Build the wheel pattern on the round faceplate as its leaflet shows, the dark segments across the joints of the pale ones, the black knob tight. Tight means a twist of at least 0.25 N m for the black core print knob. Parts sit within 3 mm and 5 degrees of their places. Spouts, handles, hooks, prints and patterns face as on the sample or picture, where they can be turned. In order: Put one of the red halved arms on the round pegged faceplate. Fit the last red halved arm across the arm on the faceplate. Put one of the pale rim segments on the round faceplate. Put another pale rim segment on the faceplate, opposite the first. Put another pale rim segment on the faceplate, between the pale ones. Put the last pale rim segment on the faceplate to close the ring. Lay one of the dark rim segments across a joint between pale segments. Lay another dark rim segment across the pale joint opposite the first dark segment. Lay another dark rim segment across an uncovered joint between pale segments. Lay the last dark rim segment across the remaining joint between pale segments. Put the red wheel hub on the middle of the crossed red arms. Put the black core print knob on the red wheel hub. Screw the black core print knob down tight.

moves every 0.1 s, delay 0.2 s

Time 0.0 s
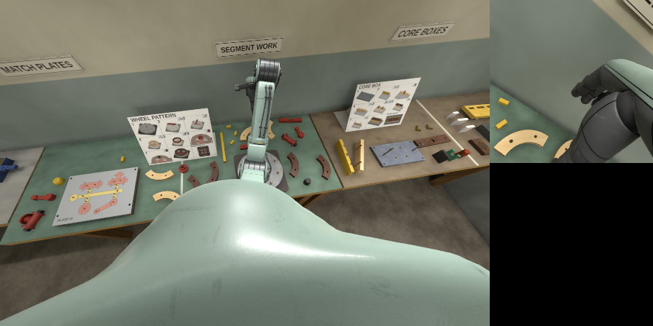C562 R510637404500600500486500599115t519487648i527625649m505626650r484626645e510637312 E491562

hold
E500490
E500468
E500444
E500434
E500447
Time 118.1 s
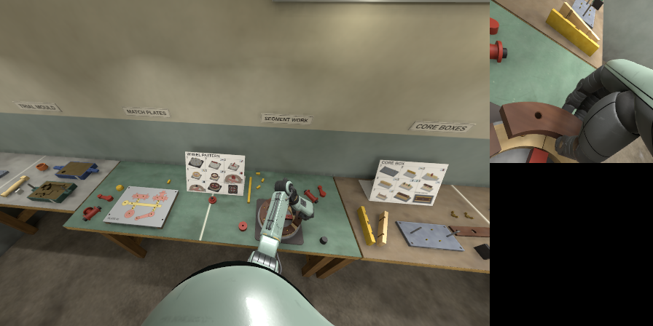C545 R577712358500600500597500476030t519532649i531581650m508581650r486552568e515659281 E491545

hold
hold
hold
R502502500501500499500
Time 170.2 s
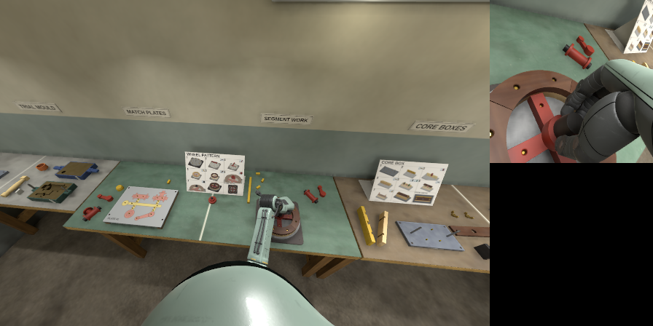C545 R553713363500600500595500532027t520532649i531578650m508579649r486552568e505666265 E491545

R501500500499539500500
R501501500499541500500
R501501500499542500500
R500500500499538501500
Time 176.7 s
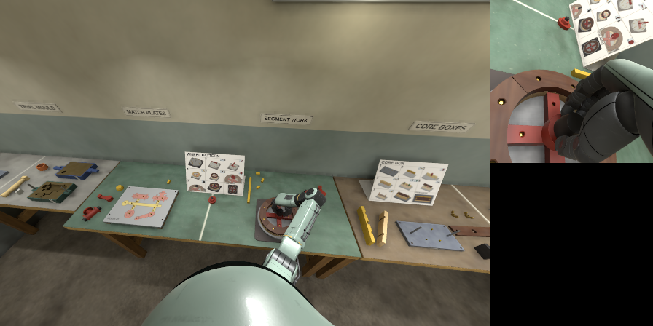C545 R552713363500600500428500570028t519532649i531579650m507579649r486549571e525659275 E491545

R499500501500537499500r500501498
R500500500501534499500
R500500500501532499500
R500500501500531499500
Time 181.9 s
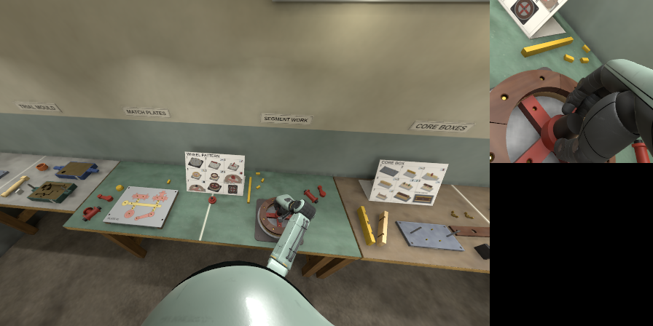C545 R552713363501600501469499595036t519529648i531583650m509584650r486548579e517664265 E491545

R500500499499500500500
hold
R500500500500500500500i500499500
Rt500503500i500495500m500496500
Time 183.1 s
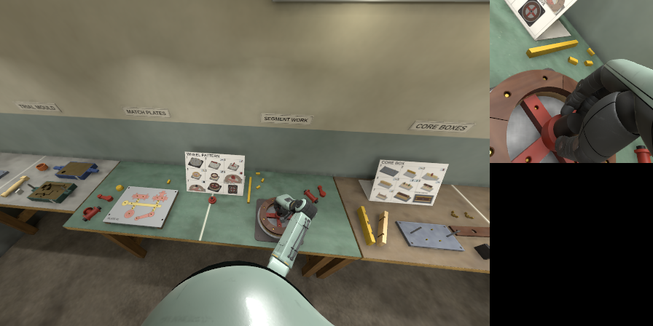C545 R552714363500600500476500597026t518533648i531578650m508578649r487548576e516664265 E491545

R501499500500520500500r500500497
R501499501500520500500t510540484r500500497
R502499500500521499500t512540483r500501497
R502499500500521499500t515540484i496483494r500501497
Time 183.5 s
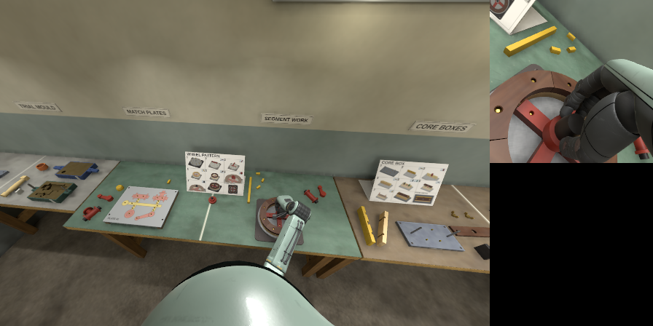C545 R552714363500600500506500600024t512534648i532575649m508579649r487548573e512666260 E491545

R502499500500521499500t515538485r500501497
R502499500500521500500t516537486m499481492r500501497
R502499500500521500500t517536486i495484494
R502499500500521499500t518535487m499482493r500501498
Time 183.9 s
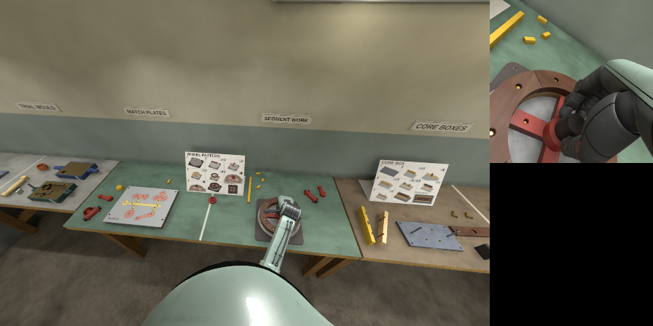C545 R552714363500600500532500595024t511534647i533575649m508579649r486550569e508667257 E491545

R501499500500521499500t518534487m499483493r500502499
R501499500500521499500t519534487i496484494
R502499499500522500500t520534488
R502499499499520500500
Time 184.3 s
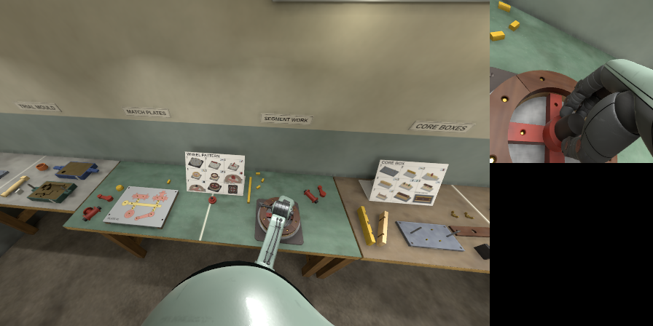C545 R552714363500600500558500581024t510534647i532575650m508579649r486552568e506667257 E491545

R501499500499516500500t522533488m499484494
R498499501500510500500i496481494m500489496
Rt522533488
Rt522532488m500491496
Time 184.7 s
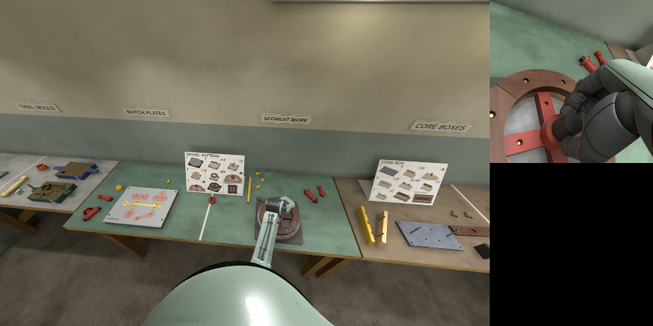C545 R553714363500600500575500566023t512534647i532577650m507574648r486552568e505667259 E491545

hold
Rt516528491i496483494m499493497
R497500503t509513497i498492498m500498499
R498501502t499500500i500499500m500501501
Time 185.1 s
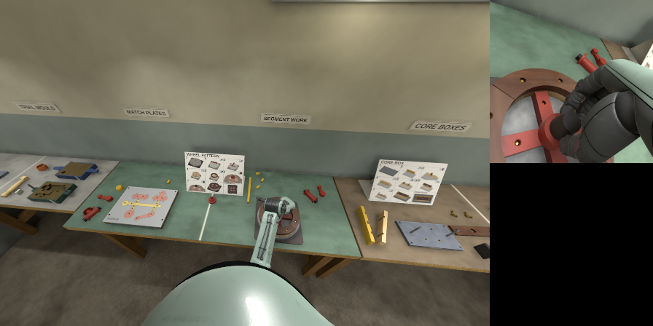C545 R553714363501600500575499566022t514534648i532578650m507573647r486552568e505667259 E491545

R499501501t499499500i501500500m501502501
R499501501499501500500t500499500i500501500m501502501
R499501500m500502500
R499501500t502499500i500502500m500503500
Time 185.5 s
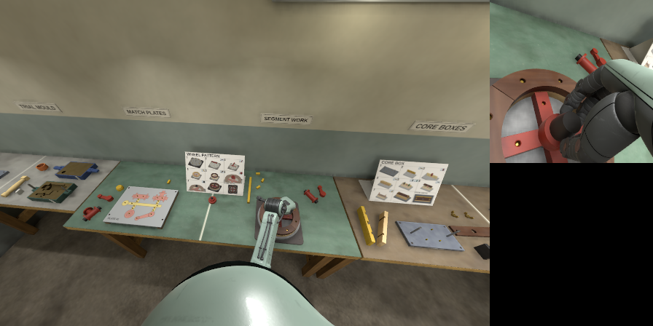C545 R554713363501600500576499565026t512532648i533579651m508575649r486552568e505667259 E491545

Rt503495500i500505500m500507500r500499502
Rt506491501i499508500m500511501r500498506
Rt506490500i499508499m500511501
Rt504495501r500499506
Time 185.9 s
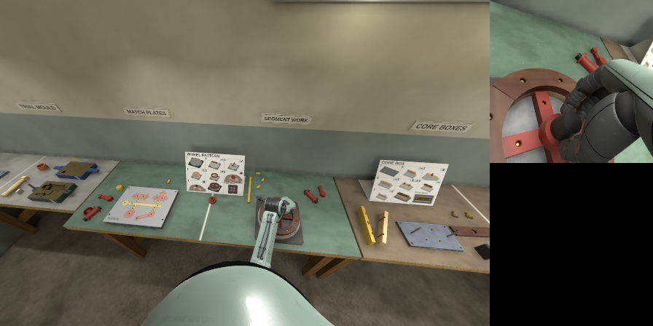C545 R553714363501600500576500565036t515528648i532584651m508581649r487551570e506667259 E491545

Rr500499506
R500498500i499501500m500502500r500499506
R500495500t501497500i499504500m500505500r500499504
R500490500t501493499i500507500m500508500
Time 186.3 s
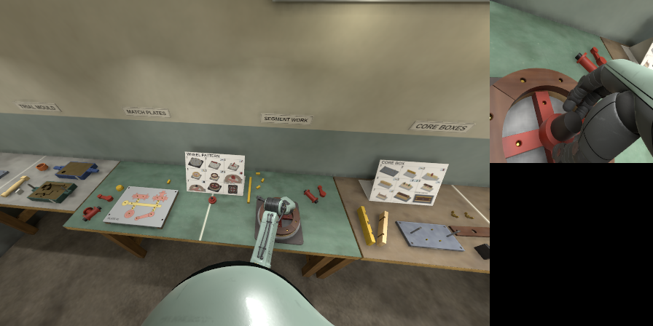C545 R553713363501600500576500565048t519522649i531589650m508589650r487549578e506667259 E491545

R500485500t500490499i500510500m500510500
R500481499500498500500t500489500i500511500m500511500
R499479499500494500500t500490500i500510500m500510500
R499478497500492500500
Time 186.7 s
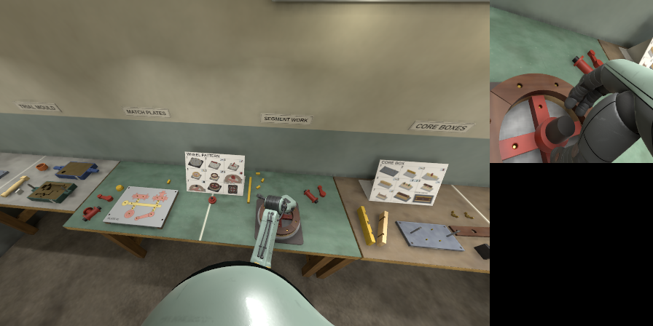C545 R553707362501600500575500566067t519513648i531599650m508599650r487549579e506667259 E491545

R498479495500491500500
R496480492500491501500
R496480490500491501500
R496481490500491500500
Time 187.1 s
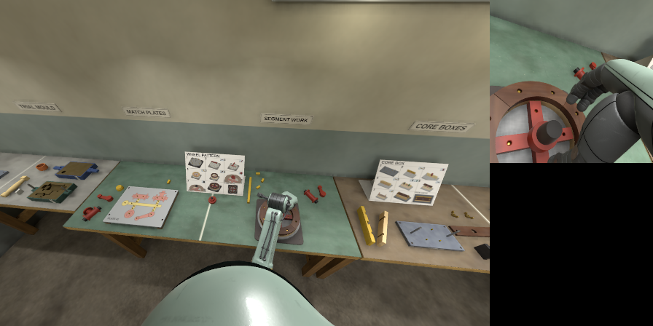C545 R552698360501600500566500575080t519507648i531606650m508606650r487549579e506667258 E491545

R496481490500491500500
R495481490499491500500
R495481490499491500500
R496484490500491500500
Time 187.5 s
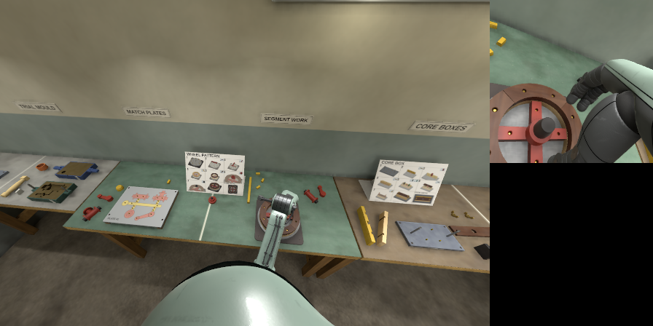C545 R550689356501600500554499584080t519507648i531606650m508606650r487549579e506667256 E491545

R496490489500491501500
R496498491499493501500
R498505496500495500500
R500507500500497500500
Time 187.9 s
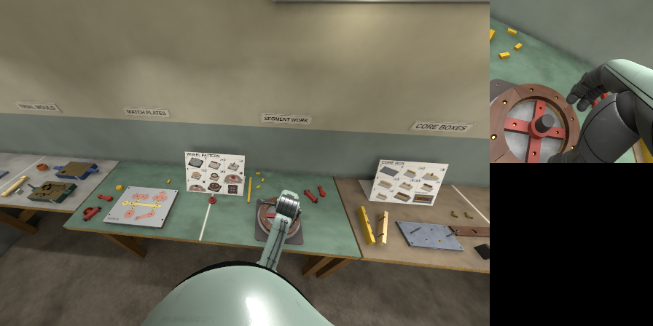C545 R548684351501600500543500590080t519507648i531606650m508606650r487549579e506667254 E491545

hold
hold
hold
hold
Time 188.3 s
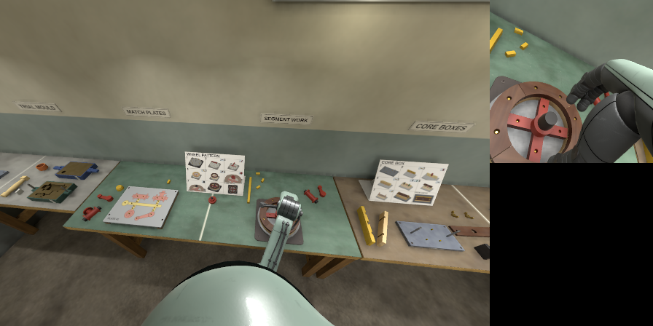C545 R548686351501600500541500591080t519507648i531606650m508606650r487549579e506668253 E491545

hold
hold
hold
hold
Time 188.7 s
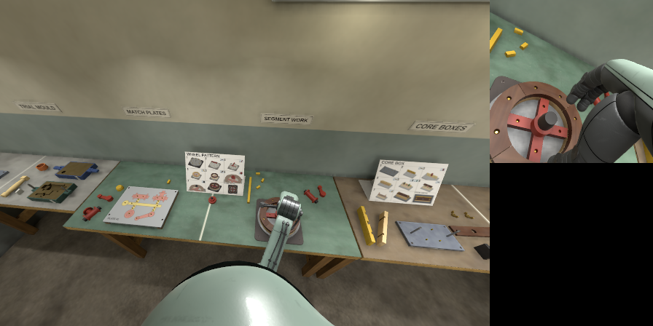C545 R548686351501600500541500591080t519507648i531606650m508606650r487549579e506668253 E491545

hold
hold
hold
hold
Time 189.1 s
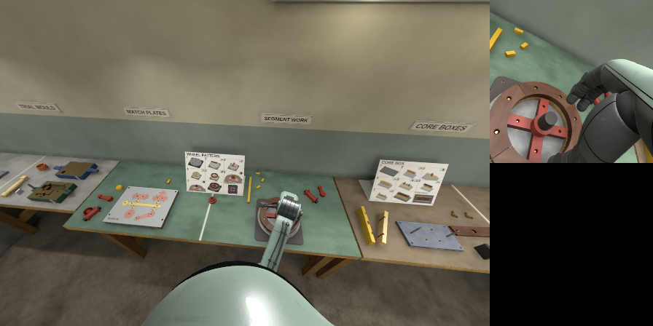C545 R548686351501600500541500591080t519507648i531606650m508606650r487549579e506668253 E491545

done
